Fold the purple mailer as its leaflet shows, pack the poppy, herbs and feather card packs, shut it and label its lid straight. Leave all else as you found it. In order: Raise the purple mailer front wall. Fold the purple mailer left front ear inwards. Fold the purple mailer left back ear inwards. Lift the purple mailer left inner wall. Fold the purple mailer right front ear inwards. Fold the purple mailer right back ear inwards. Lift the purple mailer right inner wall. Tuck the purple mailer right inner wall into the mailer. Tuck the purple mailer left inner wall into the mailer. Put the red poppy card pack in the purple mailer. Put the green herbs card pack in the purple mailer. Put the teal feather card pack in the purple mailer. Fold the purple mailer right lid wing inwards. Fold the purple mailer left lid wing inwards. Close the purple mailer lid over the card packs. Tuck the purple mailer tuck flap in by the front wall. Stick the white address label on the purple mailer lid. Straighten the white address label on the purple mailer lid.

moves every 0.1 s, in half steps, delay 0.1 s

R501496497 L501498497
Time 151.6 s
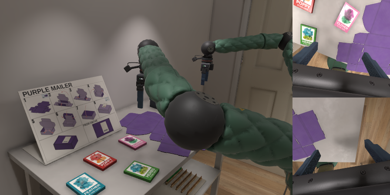C518 R596588604500600500539500592110e722518611 L505581474500600500539500592110e531546351

R501494497 L501494497
R501486497e484486500 L501486497e496494509
R502474496e485474502 L501474497e496482509
R502462496e485462502 L503464498e496470509
R503454498e484456500 L502456496e496464509
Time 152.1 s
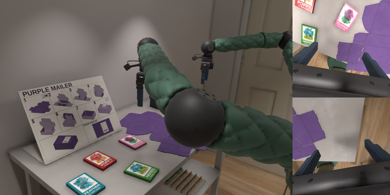C518 R596585604500600500539500592110e723514611 L504578474500600500539500592110e531541351

R502446499e485452497 L501448497e497460511
R501446497e485454497 L501448497e495464512
R501456497e484458500 L501458497e494468510
R501460497e483458503 L501462497e494466510
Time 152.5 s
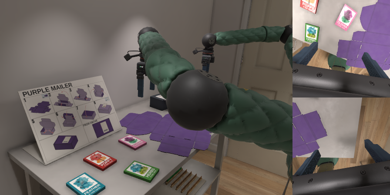C518 R596574604500600500539500592110e723505610 L505567474500600500539500592110e531532351

R502458496e483456503 L501458497e494464510
R502450496e484452500 L503450498e496460509
R503454498e484454500 L502454496e496462509
R502452496e484454500 L502454496e496462509
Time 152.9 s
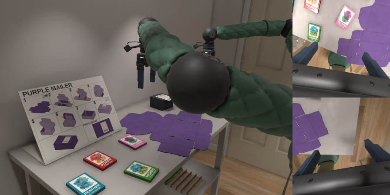C518 R596565604500600500539500592110e723496611 L505558474500600500539500592110e531523351

R501456497e482456501 L501458497e494464510
R501456497e482454501 L501458497e494464510
R501456497e482454501 L501458497e494462510
R502452496e484452500 L501452497e496460509
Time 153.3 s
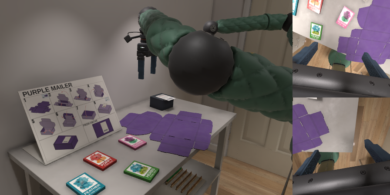C518 R596556604500600500539500592110e723487611 L504550474500600500539500592110e531514351

R502454496e484454500 L502454496e494462510
R502454496e482452501 L502454496e494462510
R501452497e482450501 L502454496e495460512
R502450499e481450499 L501452497e495460512
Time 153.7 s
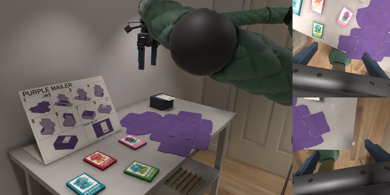C518 R596547604500600500539500592110e723477611 L505540474500600500539500592110e531504351

R503456498e482454501 L501456497e495464512
R502462496e482456501 L501462497e494464510
R502472496e480464502 L502474496e494474510
R501484497e480478502 L502486496e494488510
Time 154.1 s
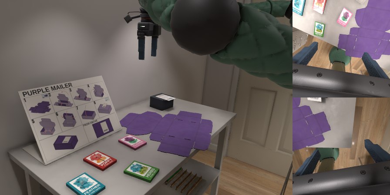C518 R596539604500600500539500592110e723469611 L505532474500600500539500592110e531496351

hold
hold
hold
hold
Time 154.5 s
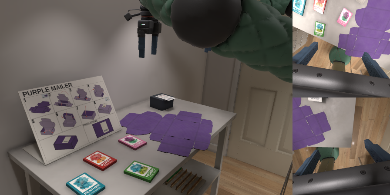C518 R596538604500600500539500592110e723468611 L504531474500600500539500592110e531495351

hold
B496500498
R502496496 B485500492
B470500485
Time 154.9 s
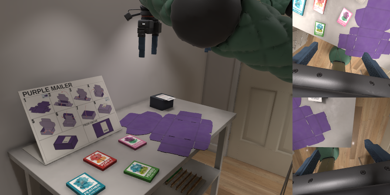C518 R597538604500600500539500592110e727468610 L505532474500600500539500592110e533495351

B457499479
B447499474
B442500472
B440500471
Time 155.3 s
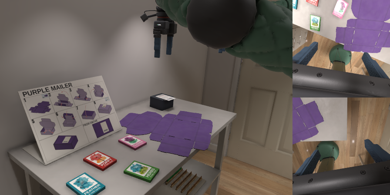C518 R628538602500600500545500589110e761469598 L528530479500600500546500589110e547495354

B447500474
B455500477
B467500483
B481500490
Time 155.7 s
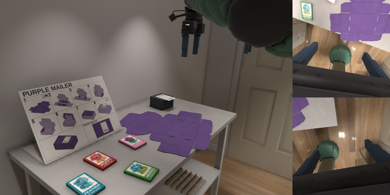C518 R660538598500600500552500586110e786468586 L550531482500600500552500586110e559496358

hold
hold
hold
hold
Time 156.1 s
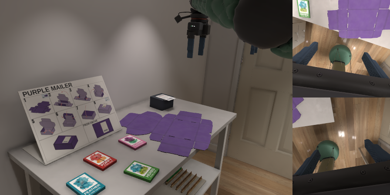C518 R663539598500600500553500585110e789468585 L552532484500600499553500585110e560496358

hold
hold
hold
hold
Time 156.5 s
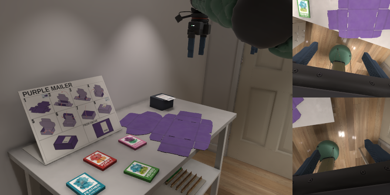C518 R665538597500600500553500585110e790468585 L554531483500600500553500585110e560495358

hold
hold
R502496496500500500460 L498540520502476493460
R503494495500500500460 L496584545506452485460
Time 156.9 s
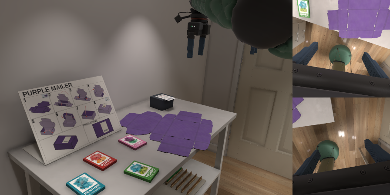C518 R664538598500600500553500585110e790468585 L553532483501600500551500586110e560497359

R502496496500500500460 L490608557505440481460e481552552
L487604557506438479460e482552548
L490602557506436479476e483560542
R502496496501500502460 L491604559508434478500e484564544
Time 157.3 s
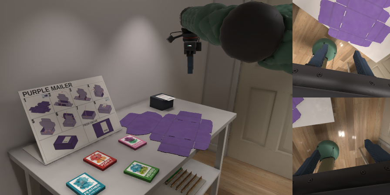C518 R664538598500600500553500585085e790468585 L551557498515599508502492600050e556508367

R502496496501500502465 L489602559508432478500e486566543
R503496497500500500500 L489604559508430478500e488566539
R502496496 L489600559508432478500e490562539
L487602560508432478500
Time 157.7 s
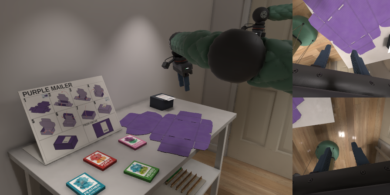C518 R664538598500600500553500585050e790468585 L548577509523595520458491590050e554520373

L485604561506432479500
L485604561506434479500
L484600560508438481500e498564548
L484600560506440482500e501562551
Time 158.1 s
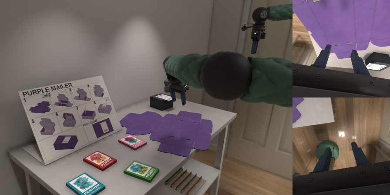C518 R664538598500600500553500585050e790468585 L545603525524590538417499555050e553532380

L493594558506452485500e503554557
L499586555505468491500e507556562
L506578552503484497500e509556565
L511560545502494499500e511548564
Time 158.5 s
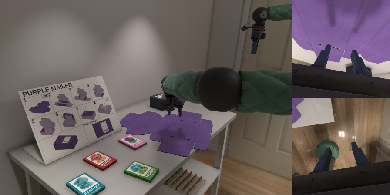C518 R664538598500600500553500585050e790468585 L544622537520587545406505532050e554542390

L510540525
hold
hold
L502494496501500502500
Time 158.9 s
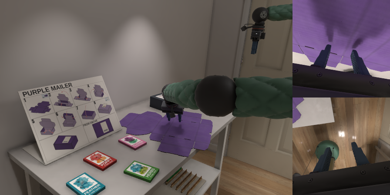C518 R664538598500600500553500585050e790468585 L545628541521587546405506532050e554545394

hold
hold
L500498497
R502494496 L501496494
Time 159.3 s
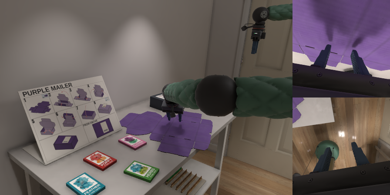C518 R664538597500600500553500585050e790468585 L545627541520587546405505532050e554545394

hold
R503494495
hold
hold
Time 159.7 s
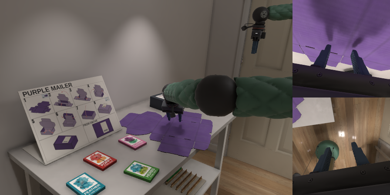C518 R664538597500600500553500585050e791468585 L545627540520587546405505532050e554545394

hold
hold
R503496497
R506498501500502500500
R510500502501506502500
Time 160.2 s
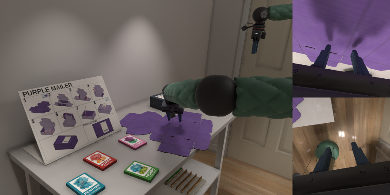C518 R665538598500600500553500585050e791469585 L545627540520587546405505532050e554545394

R514502507500508503500
R516504510500508503500
R519506513498510504500
R520508512498512504500
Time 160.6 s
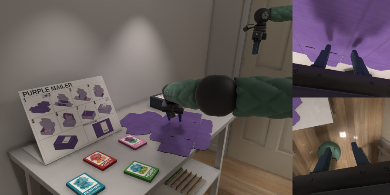C518 R668539600498600499558502581050e795472585 L545627541520587546405505532050e554545394

R523512515498514504500
R524514517498516504500e511516507
R527518517497518505500e514520507
R530520517497518505500
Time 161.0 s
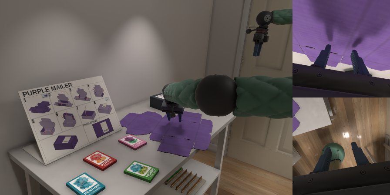C518 R673544605493600497569507572050e802478586 L545627540520587546405505532050e554545394

R531524519495518504500
R528526518494520505500
R527532517495522507500
R527538514494524508500
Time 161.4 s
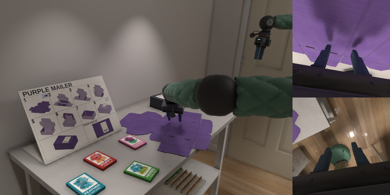C518 R678550609489599495577512562050e809488587 L545627541520587546405505532050e554545394

R525538511492522506500
R520542509492522506500
R517548504489524506500e511558514
R513552500489524506500e510566515
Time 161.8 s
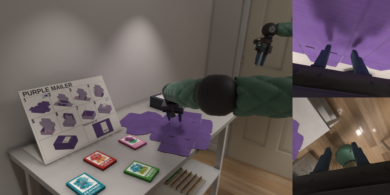C518 R682560612483598490586520547050e816502589 L545627540520587546405505532050e554545394

R507556496489524506500e507568515
R501558492488522507500e503572516
R496560485487522506500e500584518
R488558482487520506500e492598522
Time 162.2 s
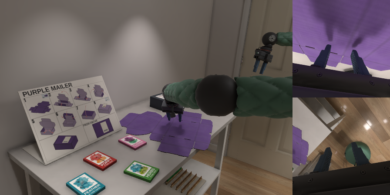C518 R682573611476596485591528529050e819515591 L545627541520587546405505532050e554545394

R477560475487520506500e486614524
R469560469485518507500e478624526
R461560462484518506500
R452558454484516506500e459636526
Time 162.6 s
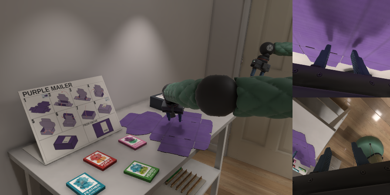C518 R675587605469592478593534512050e817533594 L545627540520587546405505532050e554545394

R445554449485514504500e454628522
R439546444485514504500e447616520 L502496496
R434544438484512503500e434608521
R432542436484512500500e430598519
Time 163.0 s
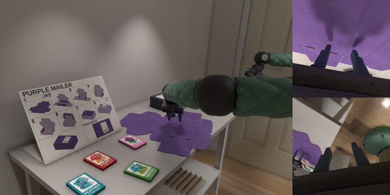C518 R662598594464589471593537499050e808553598 L545627540520587546405505532050e554545394

R431540438485512497500e422588518
R433538441488512495500e417578516
R437534445490512490500e415566516
R437532445490512488500e411560514
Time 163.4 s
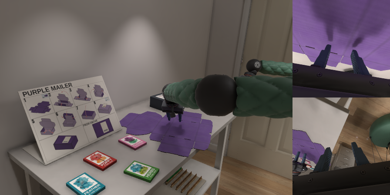C518 R647608581466587465594532487050e792568601 L545627540520587546405505532050e554545394

R438526447493510488500e406550512
R440524443494510487500e405542511
R438522440497510487500e402536510
R438518440499508486500e398530508
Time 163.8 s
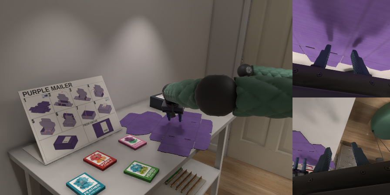C518 R633614570472588463595521478050e774575604 L545627540520587546405505532050e554545394

R439514439500508487500e399522506
R439510439503508487500e397516504
R442508439503508487500e398510501
R445506439505506488500e399504500
